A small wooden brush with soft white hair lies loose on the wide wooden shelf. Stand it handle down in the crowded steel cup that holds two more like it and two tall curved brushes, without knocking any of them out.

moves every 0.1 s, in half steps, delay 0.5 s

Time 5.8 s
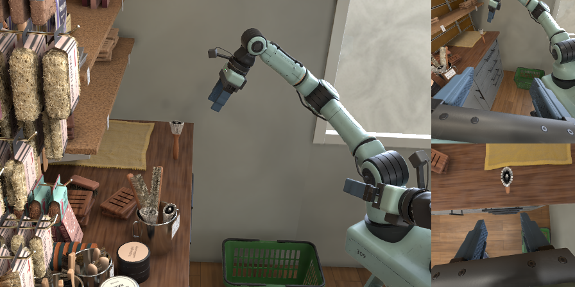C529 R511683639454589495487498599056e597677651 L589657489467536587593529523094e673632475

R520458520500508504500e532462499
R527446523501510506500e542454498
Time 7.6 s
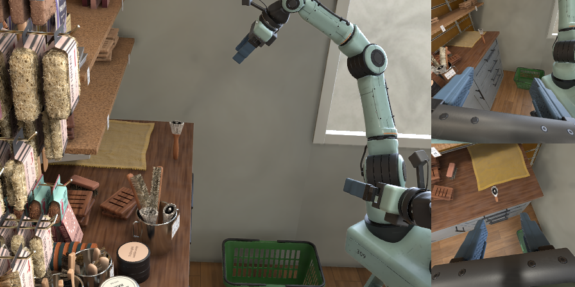C529 R525641637444581517516490598056e620637629 L589657489467536587593529523094e673632475

R430570487495516492500
R432582499493516493500 L500500500
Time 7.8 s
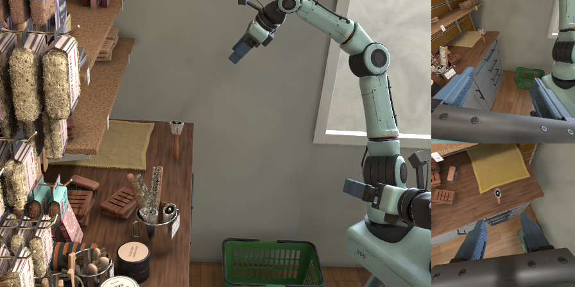C529 R522640631445581521521489597056e619633621 L589657489467536587593529523094e673632475

R435590511493516493500
R442592520491516493500e434530483
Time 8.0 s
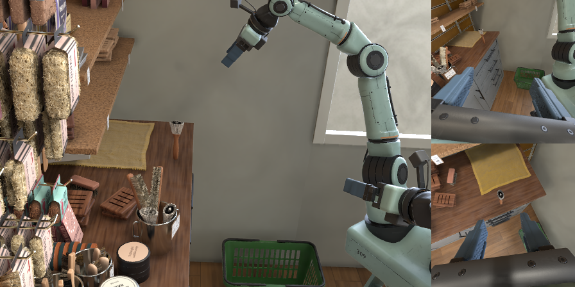C529 R517642627447582523525488596056e615630613 L589657489467536587593529523094e673632475

R449592527491516495500e439534494
R457590535491516495500e446536504
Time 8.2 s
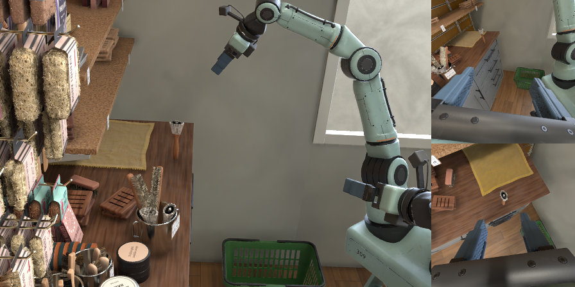C529 R510648625451583525529489595056e609630606 L589657489467536587593529523094e673632475

R465584536491514495500
R473574535492512497500
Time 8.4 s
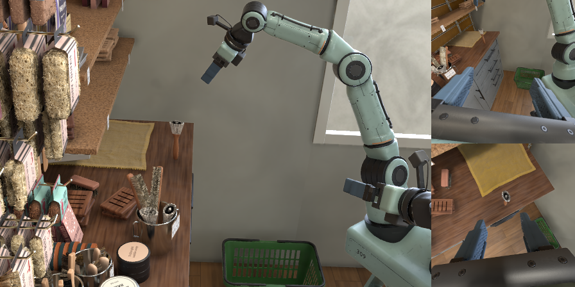C529 R504656625454585525534490594056e602632602 L589657489467536587593529523094e673632475

R479564532492512497500
R485552526494510499500
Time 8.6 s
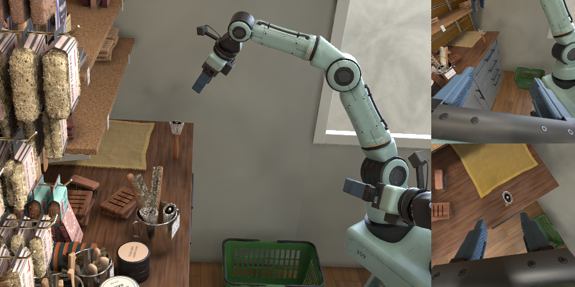C529 R499664627458587525538492592056e595635599 L589657489467536587593529523094e673632475

R488540521496508498500
R493524513
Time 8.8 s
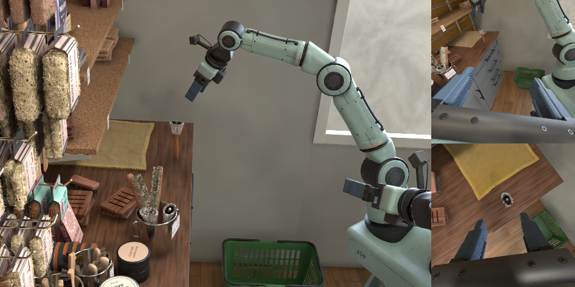C529 R495673630461588525543493590056e590638599 L589657489467536587593529523094e673632475

R497512508
hold
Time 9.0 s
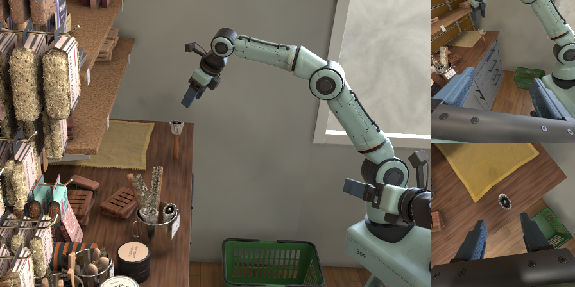C529 R492679633463590524546496589056e586641600 L589657489467536587593529523094e673632475

hold
hold
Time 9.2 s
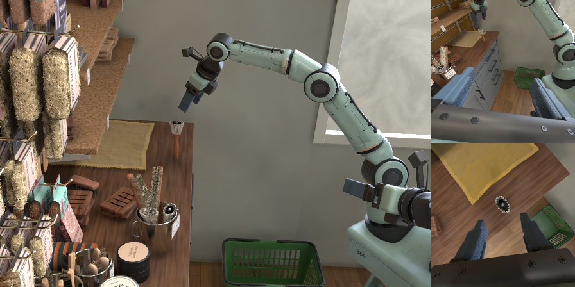C529 R491684636464590523549497587056e583644601 L589657489467536587593529523094e673632475

R498508500502496498494
R494518501504492498492
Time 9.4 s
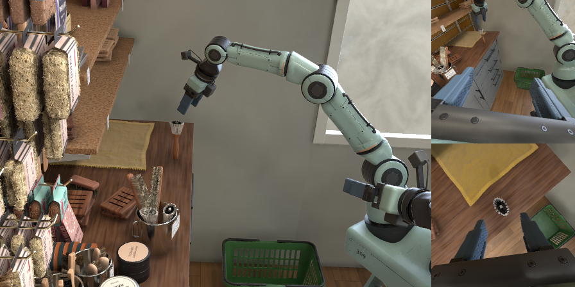C529 R490686637465591523550497586056e582645601 L589657489467536587593529523094e673632475

R488528503506488497500
R486532505506486497500
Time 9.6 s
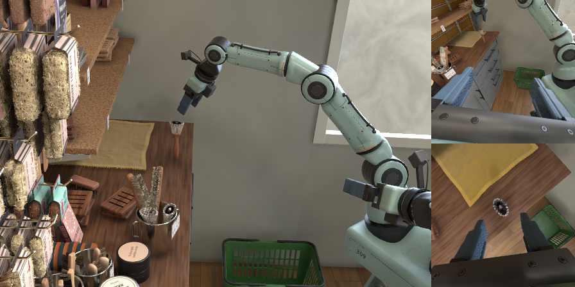C529 R490687637465591523550497587056e582645601 L589657489467536587593529523094e673632475

R487534507508484495500e491510511
R487534507508484495496e494512521
R484536506506484497500e495514527
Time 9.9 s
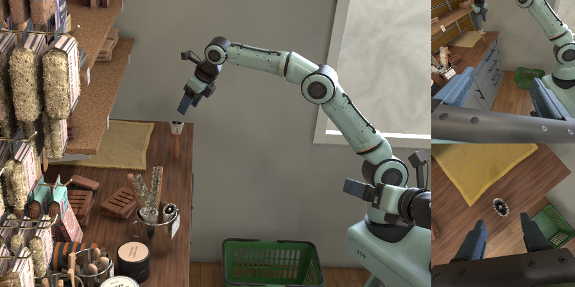C529 R490687637465591523550497587051e582645601 L589657489467536587593529523094e673632475

R485540508506488497495e493518527
R485544510504492498500e488520521
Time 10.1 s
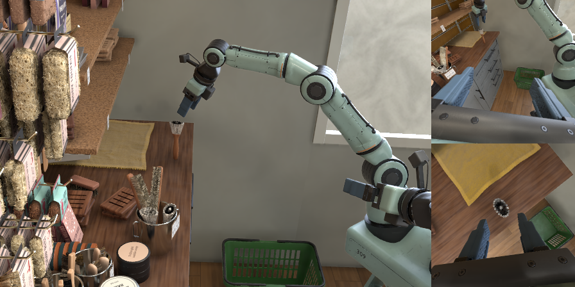C529 R489689637465591524546495588048e581646601 L589657489467536587593529523094e673632475

R483542510e486520516
R485536508500498500500e487518509
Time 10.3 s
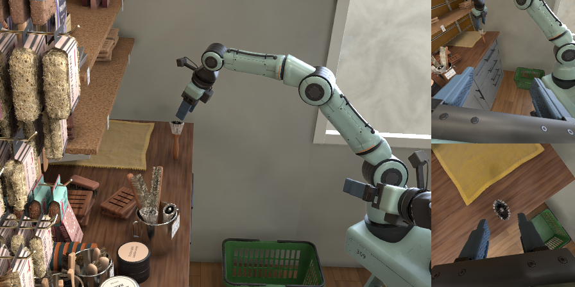C529 R488692638465591524542493590048e580647602 L589657489467536587593529523094e673632475

R489526507
hold
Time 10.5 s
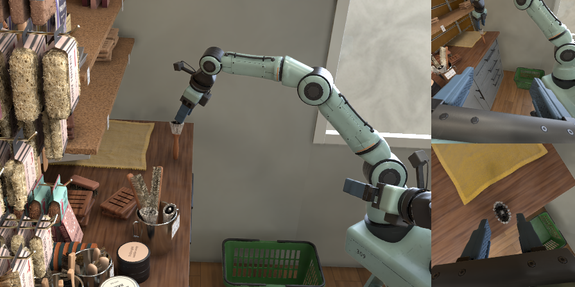C529 R487696639465590524537490592044e579648604 L589657489467536587593529523094e673632475

hold
R500500500
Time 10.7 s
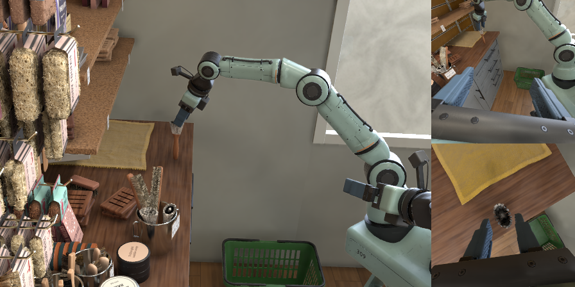C529 R485700639465590524534488593039e579650606 L589657489467536587593529523094e673632475

R498500500500500500461
hold
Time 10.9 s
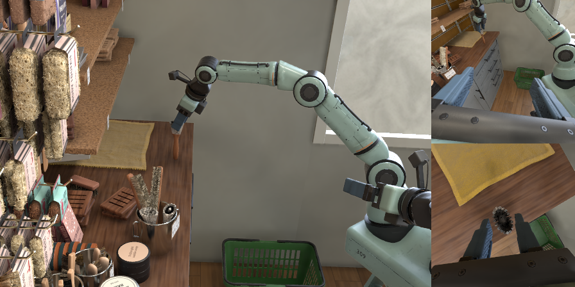C529 R484703640465590524534488593039e577652607 L589657489467536587593529523094e673632475

R500500500
hold
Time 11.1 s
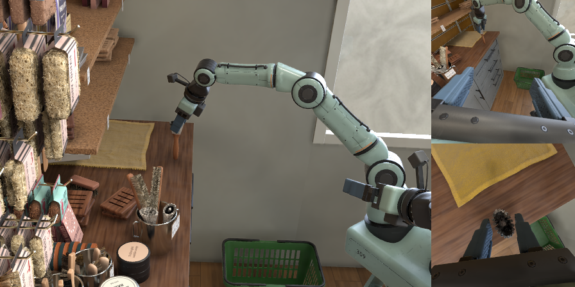C529 R483705641465590524533488594039e577653608 L589657489467536587593529523094e673632475

hold
R500500500
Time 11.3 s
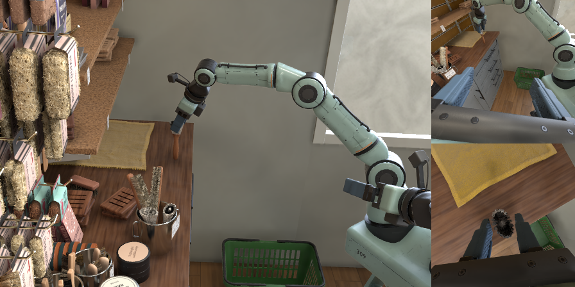C529 R483705641465590524533488594039e577653608 L589657489467536587593529523094e673632475

hold
hold
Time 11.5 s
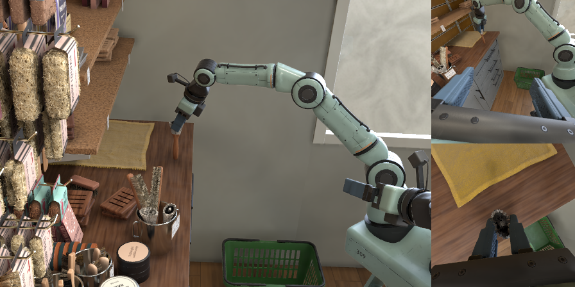C529 R483705641465590524533488594023e576653608 L589657489467536587593529523094e673632475

R506482499
R511462493
R519436474500498500500
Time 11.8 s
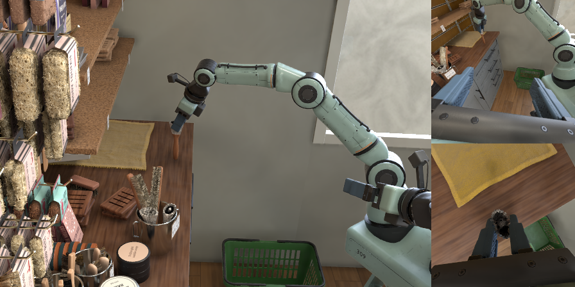C529 R483705641465590524533488594023e576653608 L589657489467536587593529523094e673632475

R525426449498494502500
R526432419498492502500
R523448395498490502500
R520466377496488502500
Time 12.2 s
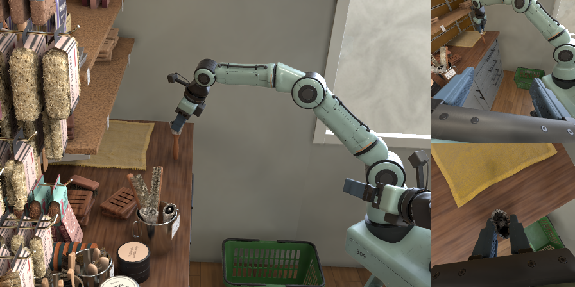C529 R483705641465590524533488594023e577653608 L589657489467536587593529523094e673632475

R517472374496486504500
R517474372496486504500
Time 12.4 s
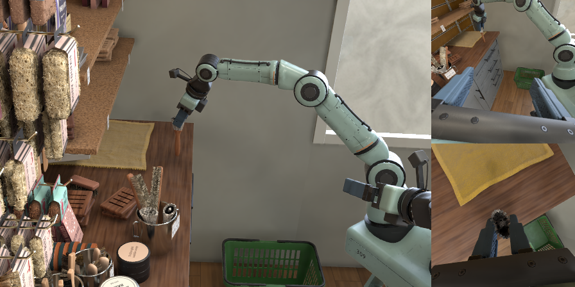C529 R485699639464590524533488594023e578650607 L589657489467536587593529523094e673632475

R517474374496486504500
R515474372496486502500
